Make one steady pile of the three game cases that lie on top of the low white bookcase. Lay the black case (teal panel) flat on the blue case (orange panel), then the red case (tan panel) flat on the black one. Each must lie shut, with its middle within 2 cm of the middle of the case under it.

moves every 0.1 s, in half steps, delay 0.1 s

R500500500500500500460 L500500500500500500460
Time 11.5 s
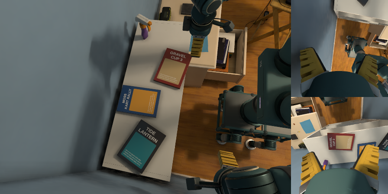C570 R530651353500600500480500402087e608602385 L534638236500600500519500598087e615598256

R496504495498504501460 L495506502498502501460
R489508490493510505460 L487514506496504502460
R476516480489516509500 L473526512495508504460
R465522470486524513460 L457536517492510506460
R456526460482526514460 L446544521490512507460
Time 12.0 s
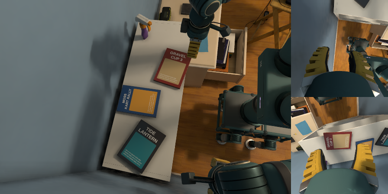C570 R526653349495600495472494404057e607603384 L530642238498600497523503597048e614598256

R450528454480526515460 L438548523490512507460
R443530451480528513467 L432548525490512507500
R439530446480528513500 L429548527489512505500
R436532443479526511500 L424554531489512505500
R433534442479526511500 L420556533490512507500
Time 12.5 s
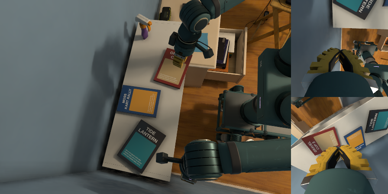C570 R512661336480596481451473417000e600607380 L512655244493599488534514593000e602602257

R433534442478526510500 L420556533490512507500
R435534441476524510500 L421556530489512505500
R436534443476522510500 L423558529491510504500
R436536443477522508500 L424560531491510504500
R437538445476522506500 L425562528489510505500
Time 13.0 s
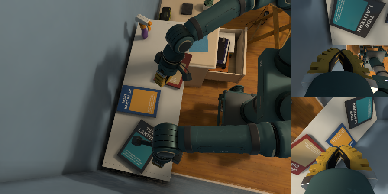C570 R495670321467589468437454437000e589618371 L491670253487597480542523588000e583612262

R438540444475522507500 L427566528489510505500
R441542449475522507500 L432570525489510505500
R446544452475520507500 L435574526489512505500
R454544459476518506500 L444572522491510504500
R462542469478516505500 L457568517493508503500
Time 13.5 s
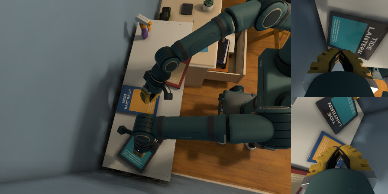C570 R480681307456579456430440461000e579632363 L473688260482594473550533580000e566626269

R475534478482512504500 L472554510493506503500
R486524489488508503500 L485540505495504502500
R495514493492506501500 L493524503
L497510499498502501500
hold
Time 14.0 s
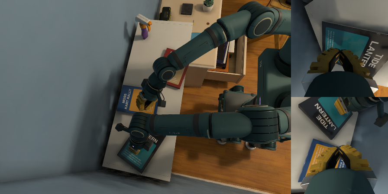C570 R475688303451572451428435475000e575640361 L467700262479593469552537577000e560635273

hold
L503500501
L502508499
L502516499
L502522499
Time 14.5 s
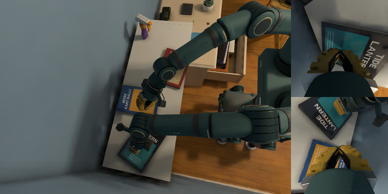C570 R475688303451572451428435475000e575639361 L467701262479593469553538576000e560635273

L500520500
L500516500
L500512500
L500508500
R498502501
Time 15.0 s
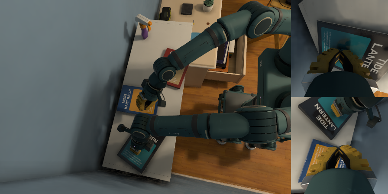C570 R475688303451572451428435475000e575639361 L467705262479593469553538576000e559636273

hold
hold
L509508500500506500500
L520508500500512500500
L533508501500520500500
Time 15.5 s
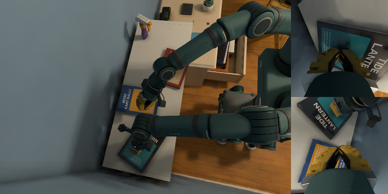C570 R475688303451572451428435475000e575640361 L468705262477593470554538575000e560635272

L542508501499526498500
L548508501499530498500
L548508501500530500500
L548508501502530499500
L549508503501528497500
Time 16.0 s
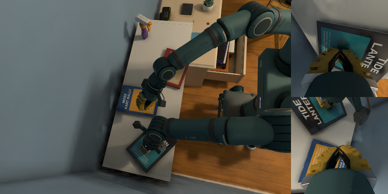C570 R475688303451572451428435475000e575640361 L480705262471592476570538560000e569624267

R499500498 L542508501499524498500
L533508501499520498500
L517508499499512498500
L506508499
hold
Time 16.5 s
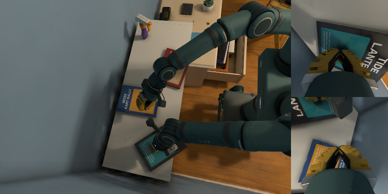C570 R475688303451572451428435475000e575640361 L488705263468593481580538547000e576618262

hold
L502488499
R501502497 L503470497501500502500
R505508482 L511454480504498509500
R511516465500498500500 L528454459505498517500
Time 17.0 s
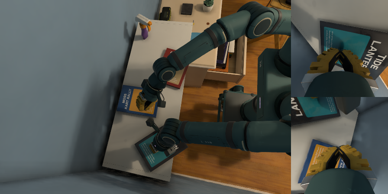C570 R475688303451572451428435476000e575640361 L488701262467592481579538548000e578617262

R516524447 L540466437509498525500
R518530437 L546482425511496526500
R516532443 L542502431510498522500
R512532453500498500500 L535518445507498516500
R509530470 L523528464506498513500
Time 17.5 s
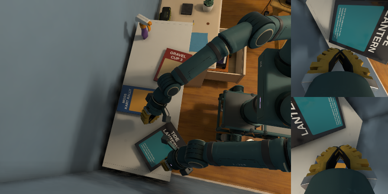C570 R479695289451572451428435475000e575643353 L498696246449585487569549553000e593608255

R505524482 L513528479504498509500
R502514495 L504516494502500504500
hold
L500500500
hold
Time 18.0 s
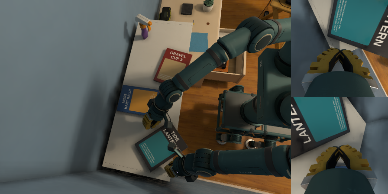C570 R480700286452572451429435474000e575645350 L501700242445583489566552554000e595608253

R500500500 L500502500
R500508500 L501508502
R501516502 L503516501
R501524502 L503522501
R500524500 L501524502
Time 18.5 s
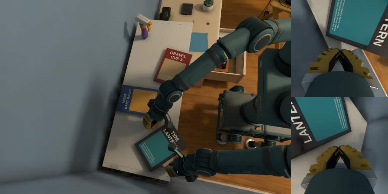C570 R480702286452572451429435474000e575646350 L501702242445583489566551554000e594609253

R502522499 L500522500
R500516500 L500516500
R500508500 L500508500
hold
hold
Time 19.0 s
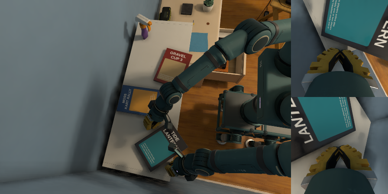C570 R480706286452572451429435474000e574647350 L501706242445583489566551554000e591610254

hold
R504500494 L494500507
R506500489 L491500515
R509500485 L490500517
R508500488 L491500515
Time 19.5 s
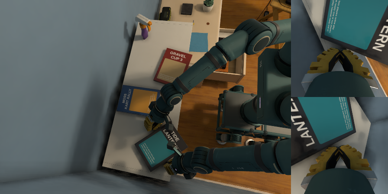C570 R481706284452572451429435474000e574647350 L500706244445583489566551554000e590610255

R507498490 L493498510
R504492489 L494492511
R504478489 L495478509
R506466493 L492464512
R504464509498508501500 L482462523501508502500
